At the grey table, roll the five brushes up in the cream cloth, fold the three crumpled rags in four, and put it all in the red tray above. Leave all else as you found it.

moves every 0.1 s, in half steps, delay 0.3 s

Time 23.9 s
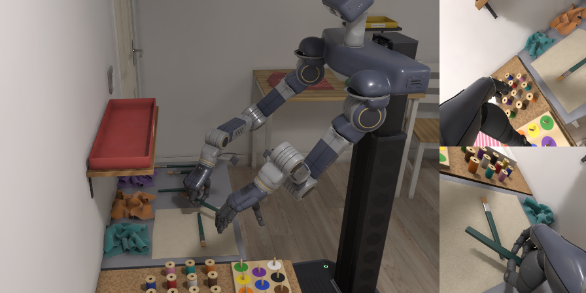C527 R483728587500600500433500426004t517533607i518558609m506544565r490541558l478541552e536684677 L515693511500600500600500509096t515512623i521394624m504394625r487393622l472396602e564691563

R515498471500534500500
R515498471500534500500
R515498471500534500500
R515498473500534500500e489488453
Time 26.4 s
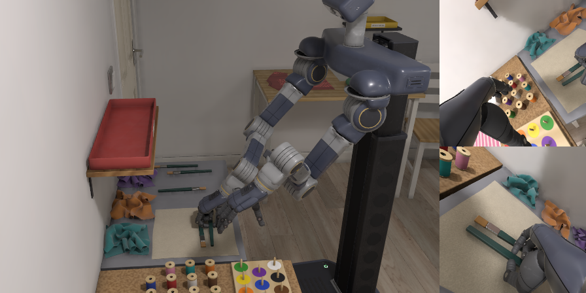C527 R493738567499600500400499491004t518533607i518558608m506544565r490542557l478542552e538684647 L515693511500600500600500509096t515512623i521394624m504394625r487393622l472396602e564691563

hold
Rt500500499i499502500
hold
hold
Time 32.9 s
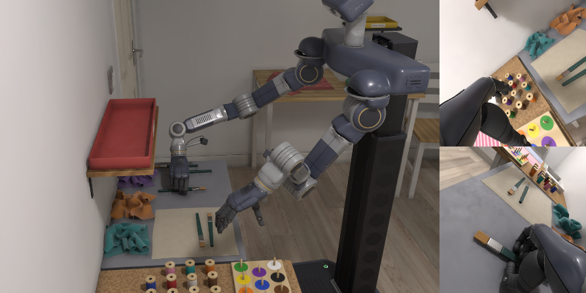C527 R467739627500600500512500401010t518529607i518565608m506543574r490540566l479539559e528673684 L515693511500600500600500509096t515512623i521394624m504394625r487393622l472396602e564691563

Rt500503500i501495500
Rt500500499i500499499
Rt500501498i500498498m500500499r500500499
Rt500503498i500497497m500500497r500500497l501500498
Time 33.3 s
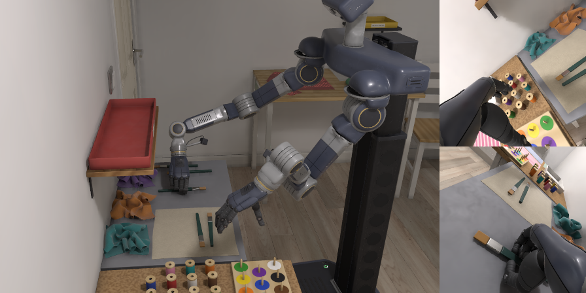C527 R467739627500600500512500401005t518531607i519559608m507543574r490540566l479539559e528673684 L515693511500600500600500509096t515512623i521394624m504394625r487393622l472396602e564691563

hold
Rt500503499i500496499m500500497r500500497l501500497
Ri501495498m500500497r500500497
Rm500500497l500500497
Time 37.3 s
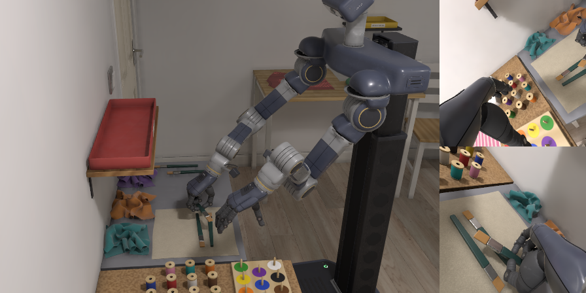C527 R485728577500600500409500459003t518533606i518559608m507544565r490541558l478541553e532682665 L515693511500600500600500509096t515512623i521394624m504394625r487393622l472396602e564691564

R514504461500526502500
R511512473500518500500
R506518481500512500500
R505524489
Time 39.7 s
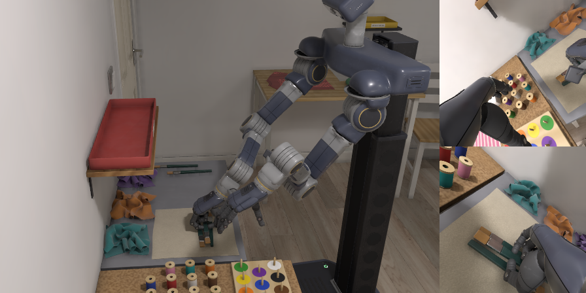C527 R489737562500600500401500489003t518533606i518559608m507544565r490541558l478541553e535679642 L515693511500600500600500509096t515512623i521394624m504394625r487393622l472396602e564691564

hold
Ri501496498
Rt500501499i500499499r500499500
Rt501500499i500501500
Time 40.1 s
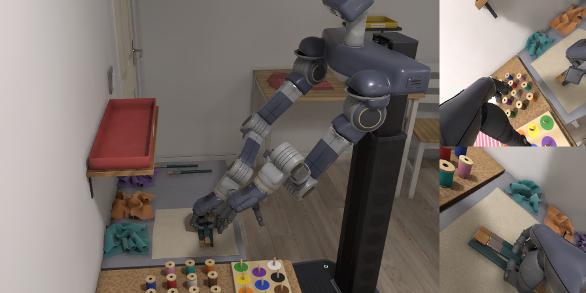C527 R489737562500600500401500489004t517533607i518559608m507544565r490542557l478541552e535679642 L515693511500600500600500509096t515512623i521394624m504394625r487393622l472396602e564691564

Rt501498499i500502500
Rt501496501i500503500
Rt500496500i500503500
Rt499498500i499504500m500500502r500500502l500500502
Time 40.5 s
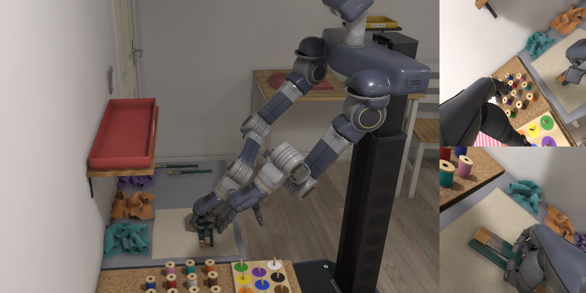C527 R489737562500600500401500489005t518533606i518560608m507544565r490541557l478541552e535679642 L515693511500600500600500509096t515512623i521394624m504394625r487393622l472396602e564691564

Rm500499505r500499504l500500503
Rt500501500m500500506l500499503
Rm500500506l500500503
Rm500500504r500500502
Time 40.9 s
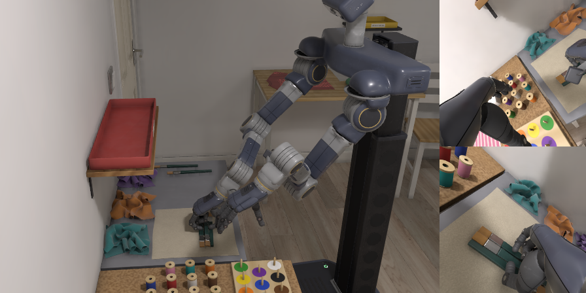C527 R489737562500600500401500489011t517529606i518565608m507544567r490541559l478541554e535679642 L515693511500600500600500509096t515512623i521394624m504394625r487393622l472396602e564691564

Rm500500503r500500502l500500502
Rr500500502
Rr500500502
Rr500500502l501500501
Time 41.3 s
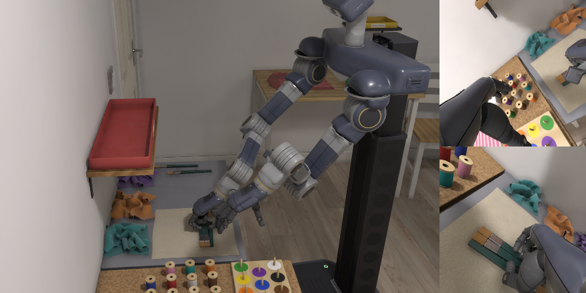C527 R489737562500600500401500489010t518529606i517565608m507544573r490540563l478540557e535679642 L515693511500600500600500509096t515512623i521394624m504394625r487393622l472396602e564691564

R502496502t500498500i500501499r500500502
R502484502e492492503
R502474504t500497500i500502500r500500501l500499501
R499472510500496500500
R498474520500492500500
R494480538500486500500
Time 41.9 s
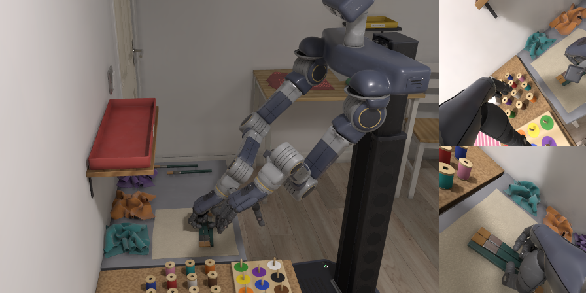C527 R489734562500600500401500489013t518527606i517566608m507544574r490540566l479540559e533678643 L515693511500600500600500509096t515512623i521394624m504394625r487393622l472396602e564691564

R492488553500478500500
R489494567500470500500
R488498573500466500500e506518589
R488498575500466500500
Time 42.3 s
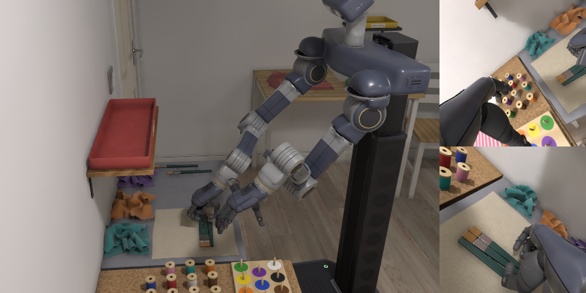C527 R487730568500600500402500481014t518526606i517567608m507544574r490540566l478539559e533679649 L515693511500600500600500509096t515512623i521394624m504394625r487393622l472396602e564691564

R486498577500466500500
R486498575500466498500
R486498575500466498500
R486498577500466500500e516492570
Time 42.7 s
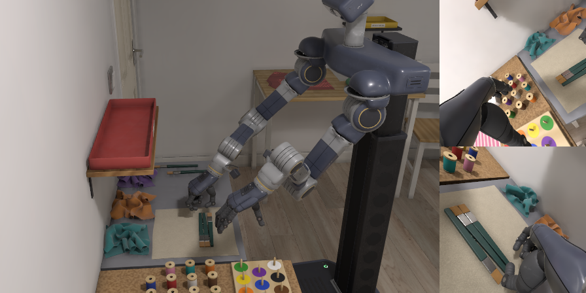C527 R484729584499600500410500457014t518526606i517567608m507544574r490540566l478539559e534684667 L515693511500600500600500509096t515512623i521394624m504394625r487393622l472396602e564691563

R488498577500466500500i500501500e513486568
R486498577500466500500e509482561
R486498575500466500500
R486496577500466500500
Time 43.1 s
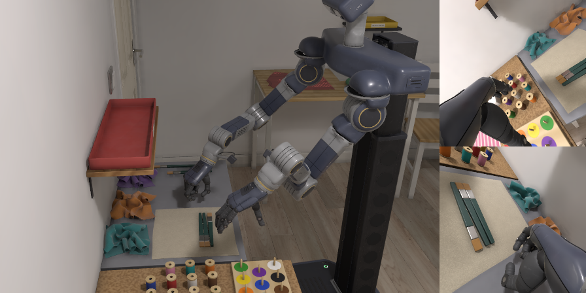C527 R481729600500600500424500435014t518526606i517567608m507544574r490540566l478539559e539685684 L515693511500600500600500509096t515512623i521394624m504394625r487393622l472396602e564691563

R488498575500464498500
R486498575502464500500
R486498575502466500500
R488498575500466498500
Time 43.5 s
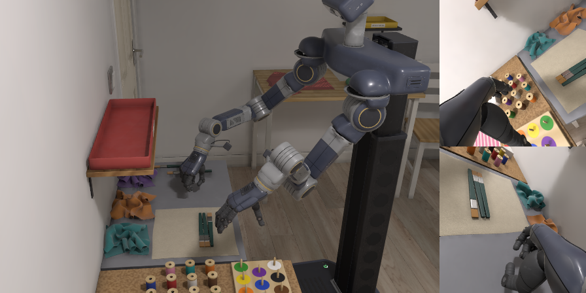C527 R477729617500600500443499418015t518526606i517568608m507544574r490540566l478539559e542681697 L515693511500600500600500509096t515512623i521394624m504394625r487393622l472396602e564691563

R486498575500466500500t499499500
R486498575500466500500
R488498575500464500500e481474510
R488498573500464500500e477470508
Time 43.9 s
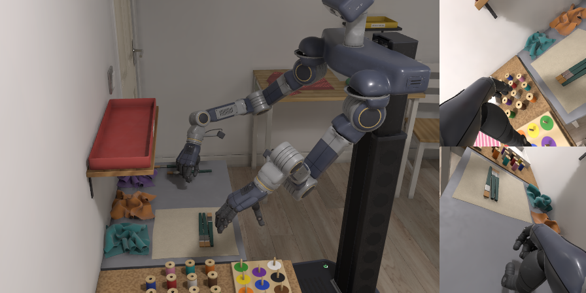C527 R474729633500600500466500406015t518526606i517568608m507544574r490540566l478539559e543677703 L515693512500600500600500509096t515512623i521394624m504394625r487393622l472396602e564691563

R486498573502466500500
R487500565500470500500
R490504555500474500500
R496512540502482500500
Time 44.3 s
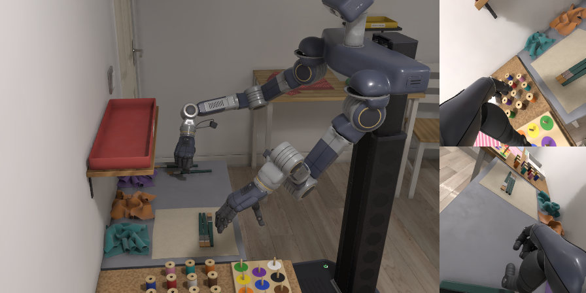C527 R470729652500600500495500400016t517525606i517568608m507544574r490540566l478539559e539671706 L515693512500600500600500509096t515512623i521394624m504394625r487393622l472396602e564691563

R497518524502488500500
R501522510
R502524502
R502522500
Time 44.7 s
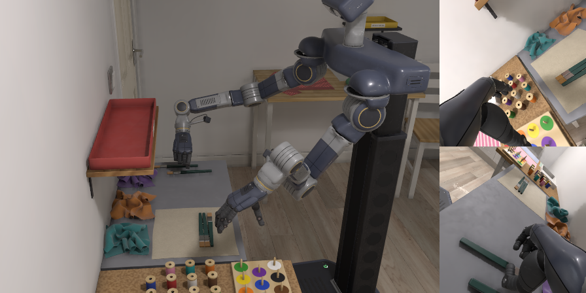C527 R468731661500600500509500400016t517525606i517568608m507544574r490540566l478539559e536668705 L515693512500600500600500509096t515512623i521394624m504394625r487393622l472396602e564691564

R502518498
R502516498
R502514500
R502508500
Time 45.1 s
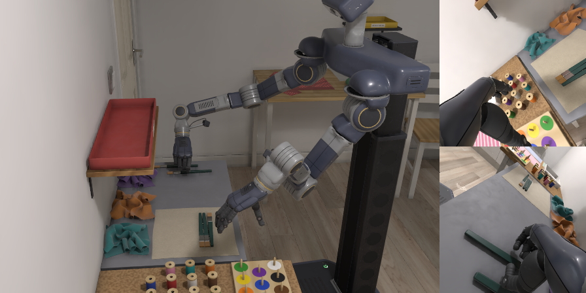C527 R468736662500600500510500401016t517525606i517568608m507544574r490540566l478539559e535669702 L515693512500600500600500509096t515512623i521394624m504394625r487393622l472396602e564691564

R502504498
R502504498
R502504500
hold
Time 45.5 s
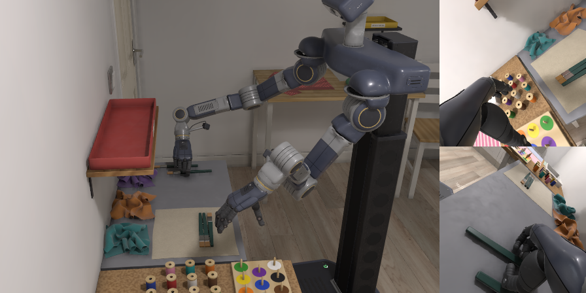C527 R468739662500600500510500401016t517525606i517568608m507544574r490540566l478539559e534670701 L515693512500600500600500509096t515512623i521394624m504394625r487393622l472396602e564691564

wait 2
Rt501505500i500495500
hold
R504500500i501495500
Rt500502500i501495500
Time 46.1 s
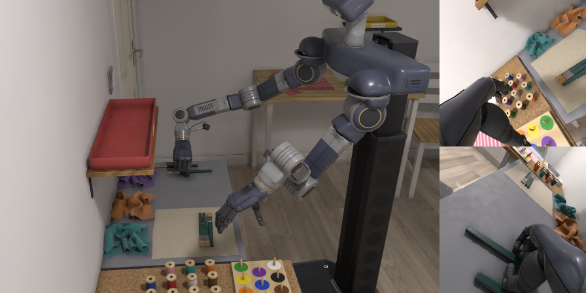C527 R468739661500600501510501401015t517526606i517568608m507544574r490540566l478539559e534670700 L515693511500600500600500509096t515512623i521394624m504394625r487393622l472396602e564691563

Ri501495500
Rt500502500i500495500
Rt500503500i500495500
Rt500499500i500499499
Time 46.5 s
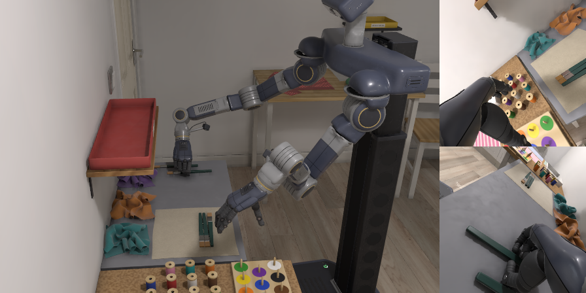C527 R468739662500600500510500401007t518531606i518562608m507544574r490540566l478539559e534670701 L515693512500600500600500509096t515512623i521394624m504394625r487393622l472396602e564691563

Rt500502499i500497498m500500499r500500499l501500499
Rt501503498i501497497m500500497r500500497l501500497
Rt501505498i501496498
Ri501495498m500500497r500500497l501500497
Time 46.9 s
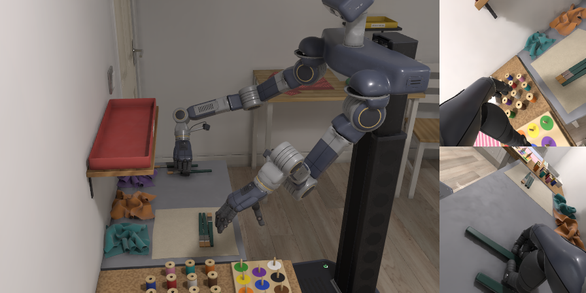C527 R468739662500600500510500401005t517532607i518558609m507544574r490540566l478539559e534670701 L515693512500600500600500509096t515512623i521394624m504394625r487393622l472396602e564691563

Rm500500497r500500497l500500498
Rm500500497r500500497l500500498
Rm500500497r500500497l500500498
hold
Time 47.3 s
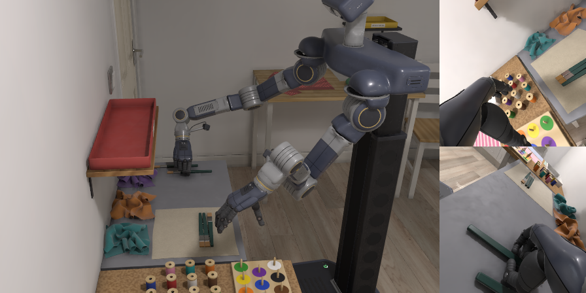C527 R468739662500600500510500401003t518533606i518558608m507544570r490540562l479539556e534670701 L515693512500600500600500509096t515512623i521394624m504394625r487393622l472396602e564691564

Rt499503498m500500497r500501498l500501498
hold
hold
Rr499501499l500501499
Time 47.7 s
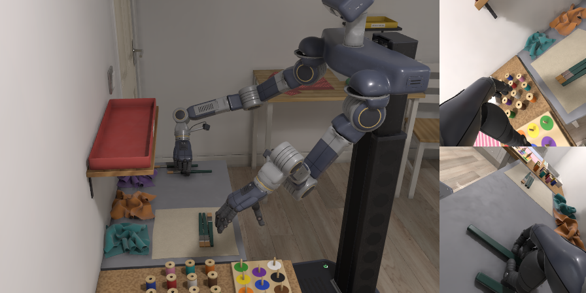C527 R468739662500600500510500401003t518533606i518558608m507544567r491540559l479539554e534670701 L515693512500600500600500509096t515512623i521394624m504394625r487393622l472396602e564691564

hold
R502498496
hold
hold
hold
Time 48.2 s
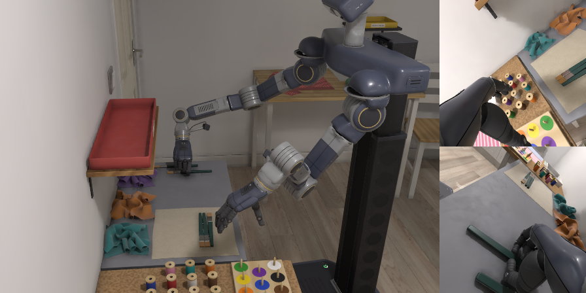C527 R468739662500600500510500401003t518533606i518558608m507544565r490541557l478541552e534670701 L515693512500600500600500509096t515512623i521394624m504394625r487393622l472396602e564691563

R502492500
R502484500
R502478500
R504476500e497488510
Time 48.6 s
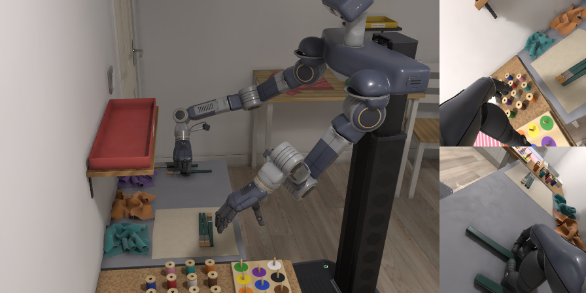C527 R468739661500600500510500401003t518533606i518559609m507544565r490541557l478541552e534670701 L515693512500600500600500509096t515512623i521394624m504394625r487393622l472396602e564691563

R504472500
R502470498
R503472492500504500500
R504474482500508500500
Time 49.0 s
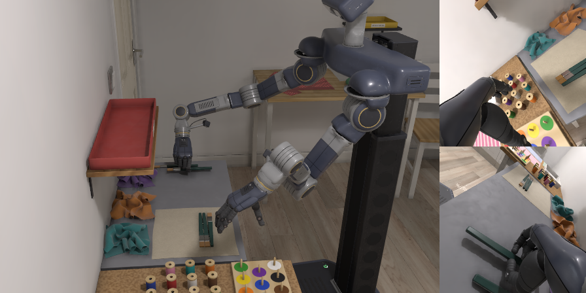C527 R468735661500600500510500401003t518533606i518559609m507544565r490541557l478541552e535669702 L515693512500600500600500509096t515512623i521394624m504394625r487393622l472396602e564691564

R508480467500516500500
R511488451500522500500
R515494439500528500500e519518506
R516496431500534500500e518518504
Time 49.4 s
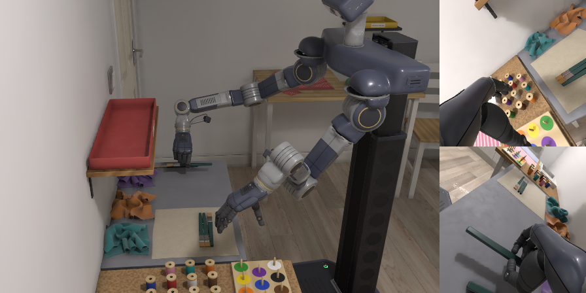C527 R468729659500600500506500400003t518533606i518559609m507544565r490541557l478541552e536668705 L515693512500600500600500509096t515512623i521394624m504394625r487393622l472396602e564691564

R516498429500534500500e516520498
R516498429498534502500e513518493
R516498429498536502500
R516498429500536500500
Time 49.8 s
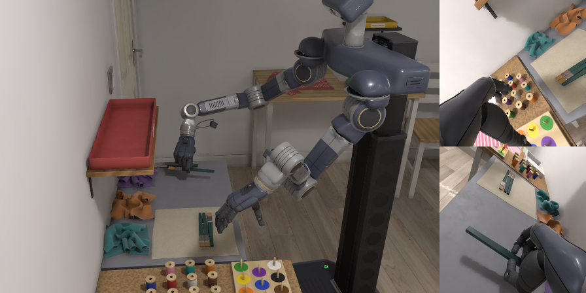C527 R471728643500600501480501402003t517533606i518559609m507544565r490541557l478541552e541673706 L515693512500600500600500509096t515512623i521394624m504394625r487393622l472396602e564691563

R516498429500534500500
R516498429498534500500
R514496429498534500500
R516498429500534500500
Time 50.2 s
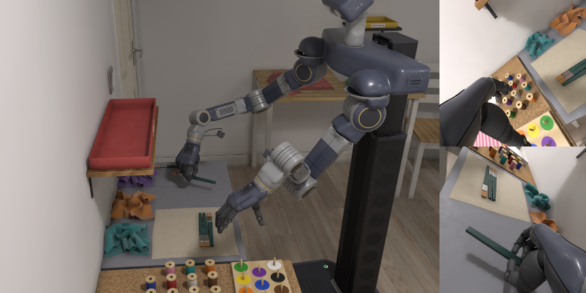C527 R474728630500600501458501409003t517533606i518559609m507544565r490541557l478541552e542676704 L515693512500600500600500509096t515512623i521394624m504394625r487393622l472396602e564691563

R516498429500536502500
R516498429500536502500e485514452
R516498431500536500500
R516498431500536500500
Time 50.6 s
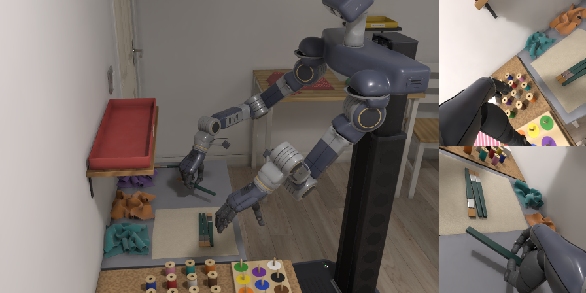C527 R478728612500600500433500425003t517533606i518559609m507544565r490541557l478541552e540680695 L515693512500600500600500509096t515512623i521394624m504394625r487393622l472396602e564691563

R514498429500534500500
R514498429500534502500
R516498431500536502500e478498427
R516498431500536500500e476490423
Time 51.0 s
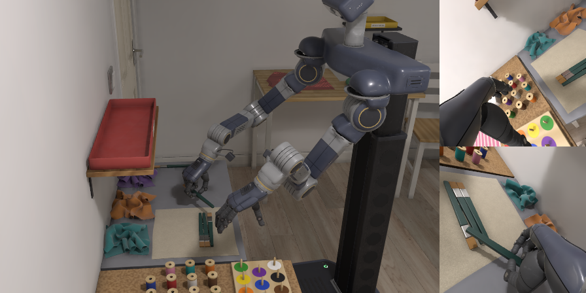C527 R481728596500600500416500445003t517533606i518559609m507544565r490541557l478541552e537683682 L515693511500600500600500509096t515512623i521394624m504394625r487393622l472396602e564691564

R514498431500534500500e479486417 L502498500
R516500431500534500500e483484414
R513500437500530502500e489482418
R512502445500526502500e494482427
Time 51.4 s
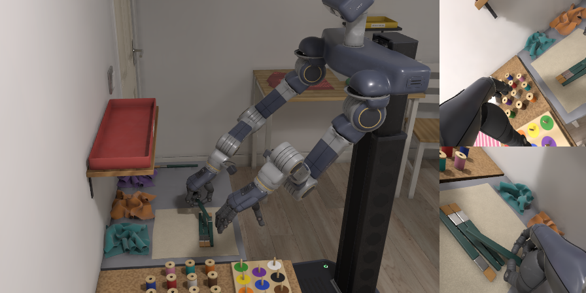C527 R483727583500600500406500466003t517533606i518559609m507544565r490541557l478541552e533682670 L515693511500600500600500509096t515512623i521394624m504394625r487393622l472396602e564691564

R511506459500520500500
R507510475500512500500
R504516486
R501516492
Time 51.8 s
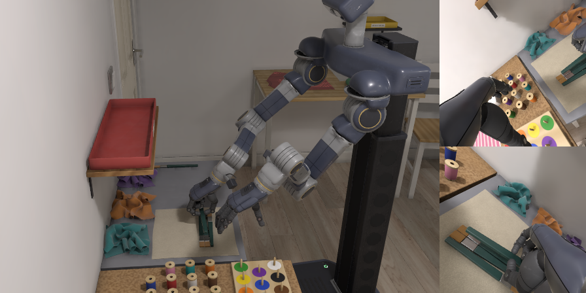C527 R486729569500600501401500489003t517533606i518559609m507544565r490541557l478541552e531678649 L515693511500600500600500509096t515512623i521394624m504394625r487393622l472396602e564691563

R500516496
R502514500t500502499i501494497r500501500
R502514502
R502512502
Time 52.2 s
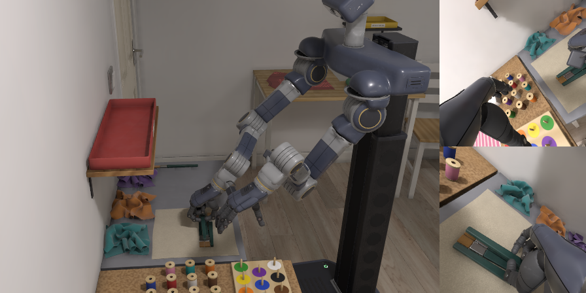C527 R486732566500600501400500491003t517533606i518559609m507544565r490541557l478541552e532678646 L515693511500600500600500509096t515512623i521394624m504394625r487393622l472396602e564691563

R504510500
R502508502
R502504502
hold
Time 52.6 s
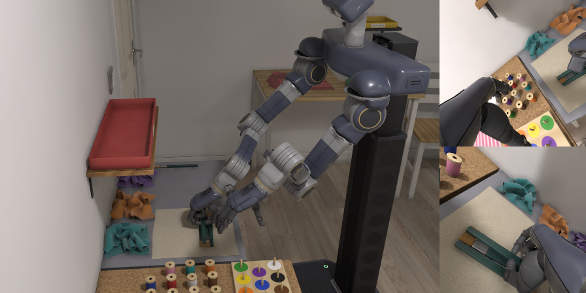C527 R486735566500600501400500491003t518533607i518558608m507544565r490542557l478541552e532678645 L515693511500600500600500509096t515512623i521394624m504394625r487393622l472396602e564691563

hold
hold
hold
R500498504
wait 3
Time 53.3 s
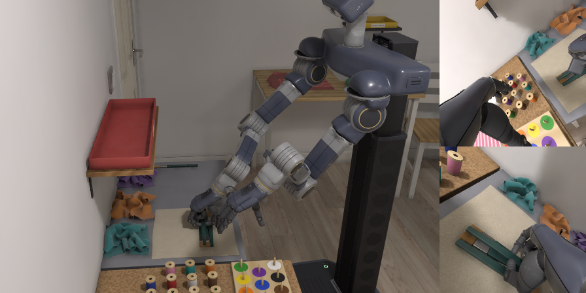C527 R487736566500600501400500491003t518533607i518558608m507544565r490542557l478541552e533679645 L515693511500600500600500509096t515512623i521394624m504394625r487393622l472396602e564691563

Rt500501499i501497498
Rt501500500i500499500
Rt500498500i500502500
Rt500497500i500503500
Rt499495502i499504500
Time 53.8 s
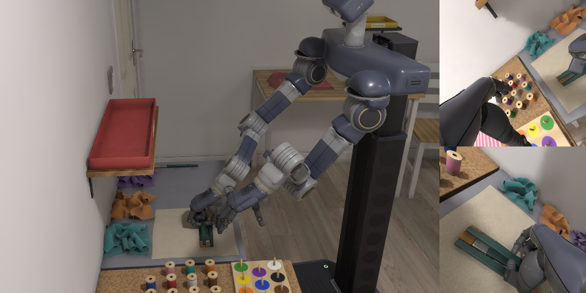C527 R486736566500600500400500491004t518533607i518559609m507544565r490542557l478541552e533679646 L515693511500600500600500509096t515512623i521394624m504394625r487393622l472396602e564691563

Rt499496500i499506500m500500503r500500502l500500502
Rt499499499i499504499m500499506r500497503l500499504
Rt500500499m500500506r500497504l500499503
Rm499500505r500498504l501498503
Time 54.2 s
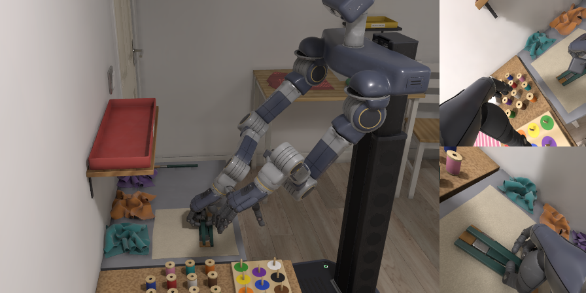C527 R486736566500600500400500491010t518529608i518562609m507544565r490542557l478541552e533679646 L515693511500600500600500509096t515512623i521394624m504394625r487393622l472396602e564691563

Rm499500504r500500502l501499503
Rr500500502l501499503
Rr500500502
Rl500500502
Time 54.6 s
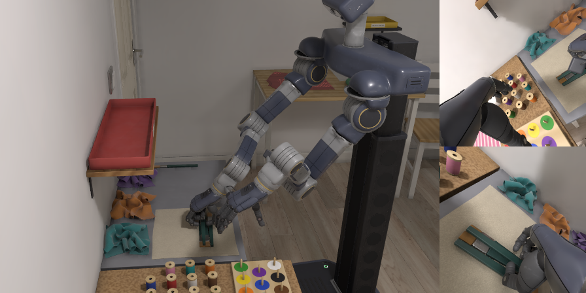C527 R486736566500600500400500491012t517528607i517565608m506544572r490539562l478539556e533679646 L515693511500600500600500509096t515512623i521394624m504394625r487393622l472396602e564691563

Rr500501501
Rr500501501
Rr500501501
hold
R502492502t500499500i500501500
R502478502
R499470506t500499500i500501500
R498470514500496502500i500501500
